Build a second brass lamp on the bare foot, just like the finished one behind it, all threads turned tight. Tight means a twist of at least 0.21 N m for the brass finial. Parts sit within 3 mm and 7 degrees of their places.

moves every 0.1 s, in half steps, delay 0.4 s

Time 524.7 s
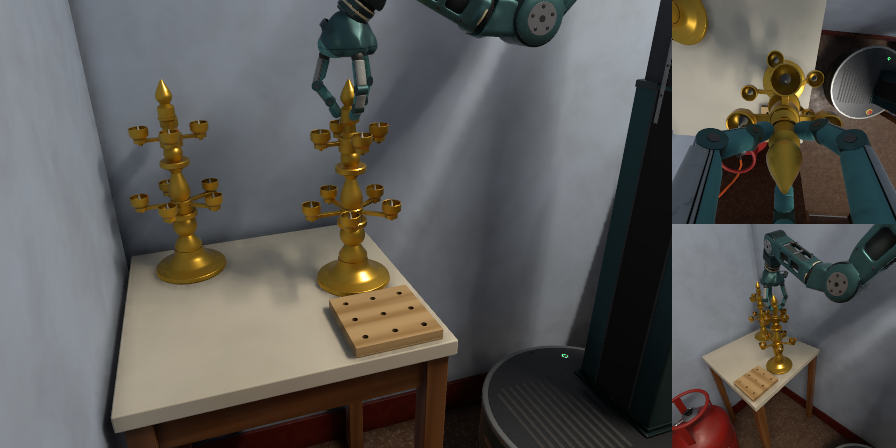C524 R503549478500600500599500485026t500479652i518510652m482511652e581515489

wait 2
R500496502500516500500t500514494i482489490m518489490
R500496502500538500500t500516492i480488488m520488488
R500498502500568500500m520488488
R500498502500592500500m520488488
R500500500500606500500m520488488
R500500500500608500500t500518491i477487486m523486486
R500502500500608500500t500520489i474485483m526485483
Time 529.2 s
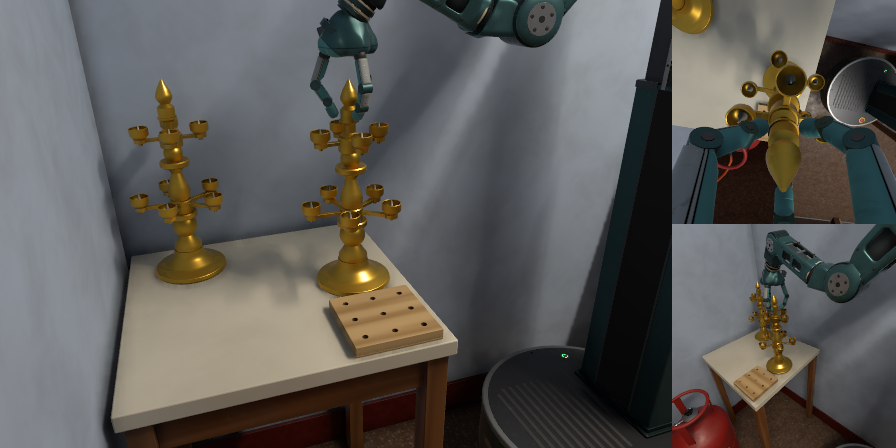C524 R503549478500600500600500494033t500476653i522513653m478513653e581515490

R500504498500616500500t500519490i478487486m525486484
R498502498500614500500t500520489i476486484m527484482
R498502498502590500500t500521488i474485482m529483480
R498502498502562500500
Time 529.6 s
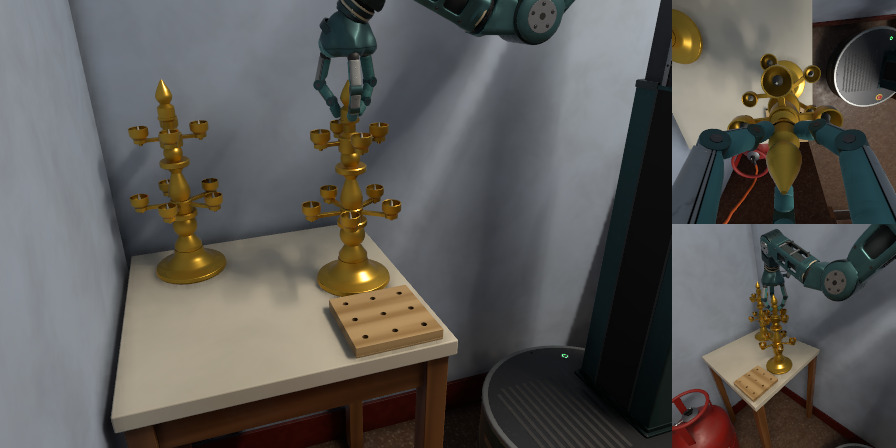C524 R503550478501600500587499451025t500480652i517510651m481511652e578512485

R498502498500532500500
hold
hold
R496498498t500516492i480489488m522487487
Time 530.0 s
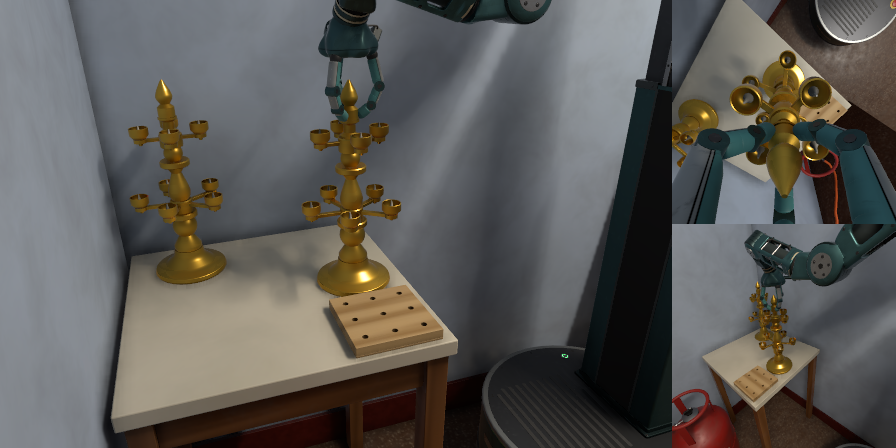C524 R503550478500600500535500406024t500481651i517510651m481511651e571503481

R496494498t500505498i493496497m508495497
R496494498500502500500t500499500i501500500m499500500
Rt500499500
Rt500499499i501500499m499501499
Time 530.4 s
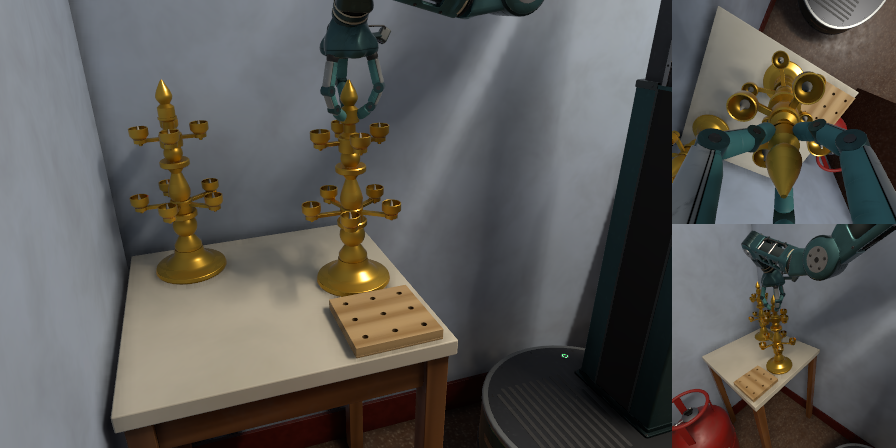C524 R503550478500600500527500404024t500481651i517510651m481511651e570502481

Rt500498499i500500499m498501499
Rt500495500i503502500m496503500
Rt500493501i505503500
R500496500i505503501m497502501
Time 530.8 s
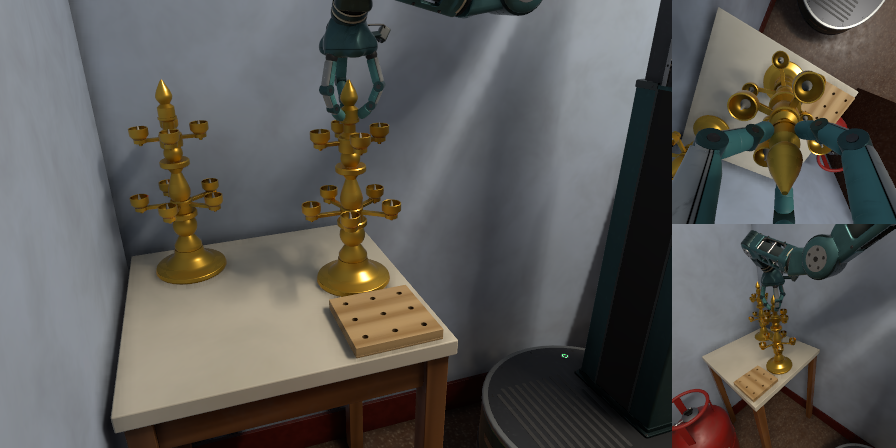C524 R503549478500600500526500403029t500478651i520512652m480512652e570502481

R502480500500492498500t500491501i508505501m493504501
R502458500500484500500m493504501
R500434500500476500500
R500420500500474500500t500498500
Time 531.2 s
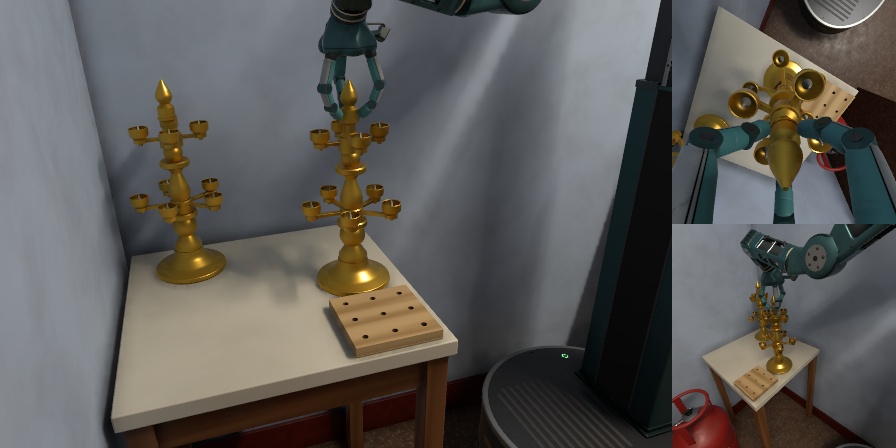C524 R503549478500600500526500403038t500473651i524514651m476514651e570501481

R502428500500482500500
R506446500498488500500
R520460496494482498500
R538466491492468496500
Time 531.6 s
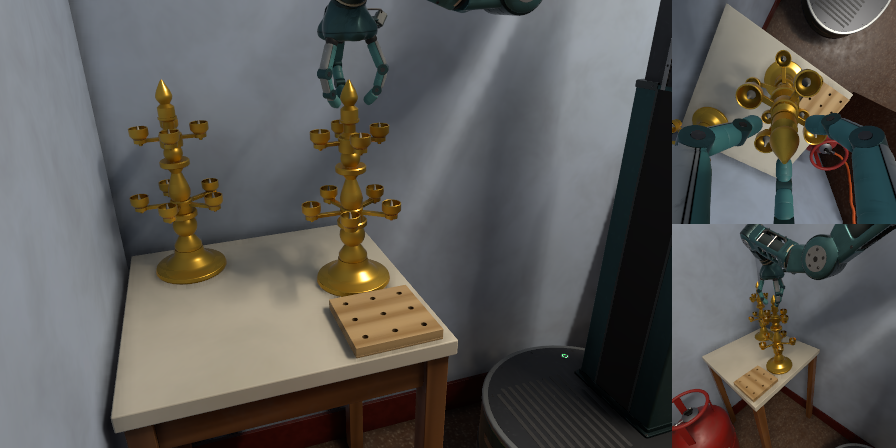C524 R503539478500600500538500407054t500465652i530517652m470518652e570501480

R554476483494456496500
R560482477496446498500
R563488475500442500500
R559490475502442502500
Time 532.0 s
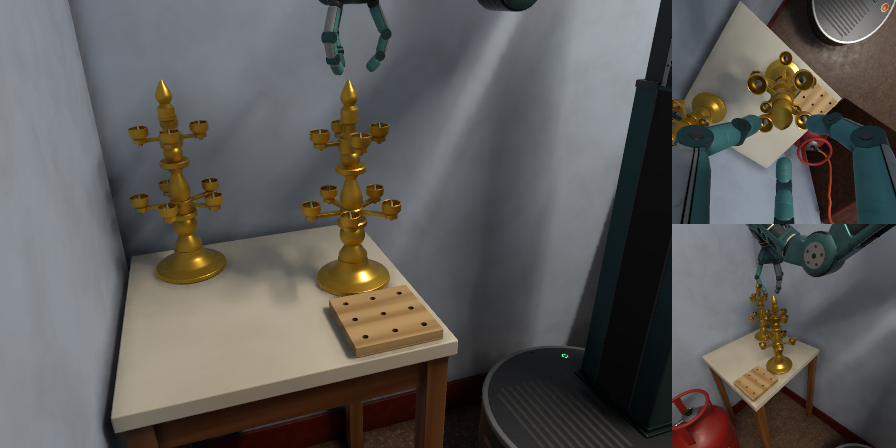C524 R507527477501600497553497415055t500464652i531518652m469518652e570502481

R550492479504448502500
R540494483504456502500
R528496489504468502500
R518496492502480502500
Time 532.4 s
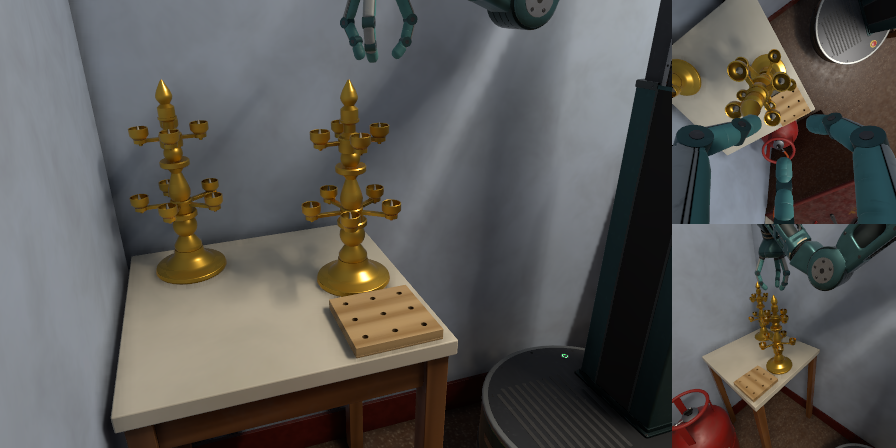C524 R518524473502600497579496438055t500464652i531518652m469518653e578510480

R510498496500490502500
R504500500500496500500
hold
hold
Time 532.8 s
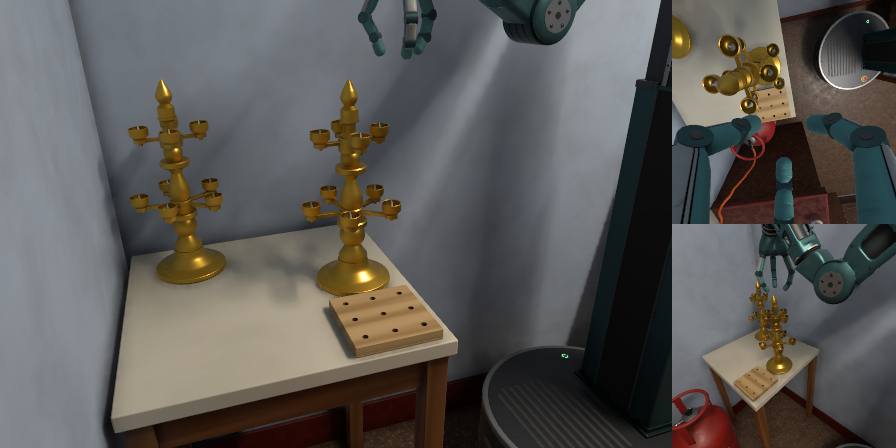C524 R526523470500600500593500463055t500464652i531518652m469518652e583514480

hold
hold
hold
hold
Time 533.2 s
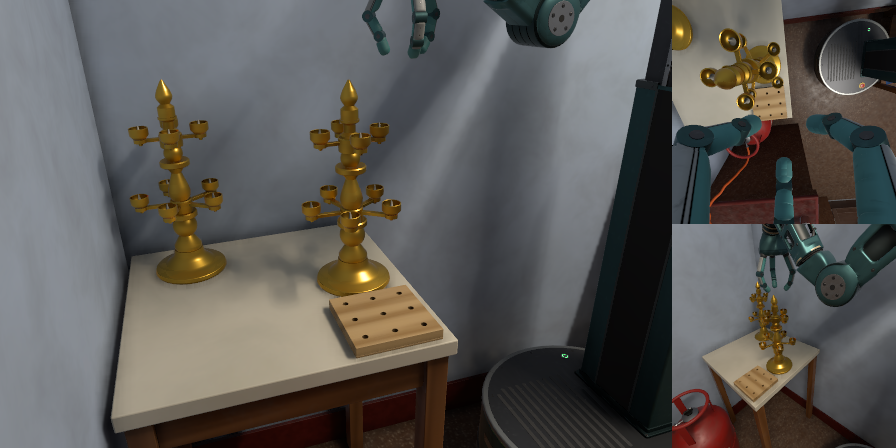C524 R527523469500600500594500466055t500464652i531518652m469518653e584515480

hold
hold
hold
hold
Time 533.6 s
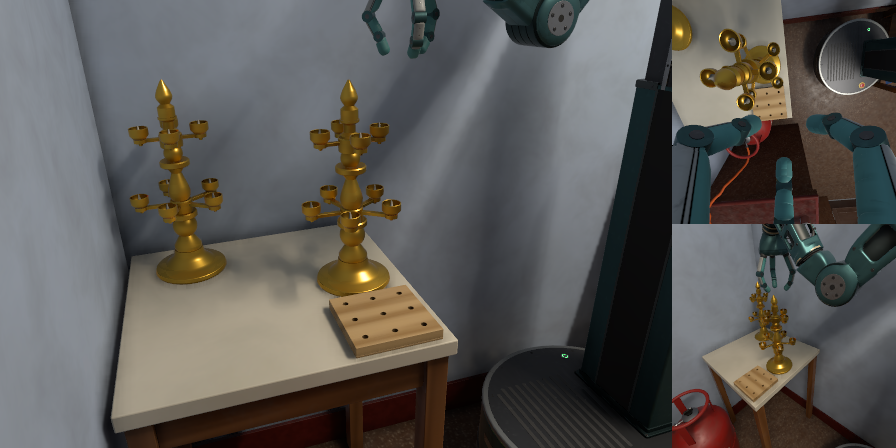C524 R527523470500600500594500466055t500464652i531518652m469518653e584515480

hold
hold
hold
hold
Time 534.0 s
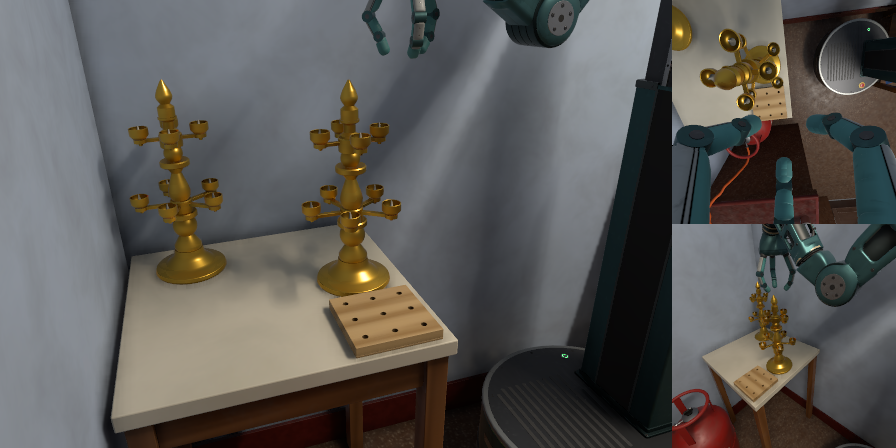C524 R526523469500600500594500466055t500464652i531518652m469518653e584515480

done
